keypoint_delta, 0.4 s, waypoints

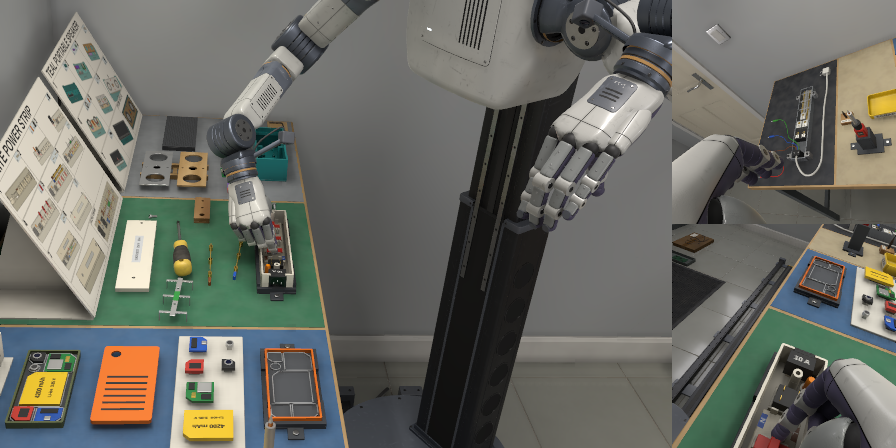R -42 811 1330, 36 93 9, 10 6 -99, 2, tips 15 34 125, 16 56 126, 7 45 64, -10 41 57, -22 41 52. L 284 380 771, 0 100 0, 78 0 62, 96, tips 15 12 123, 21 -106 124, 4 -106 125, -13 -107 122, -28 -104 102. Base. Camera 846, 5 49 87, 100 -10 0

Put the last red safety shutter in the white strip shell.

R499501500500500496499499505t501507498i501494498m500500500r500501500l500500500 L500500500 B500500500
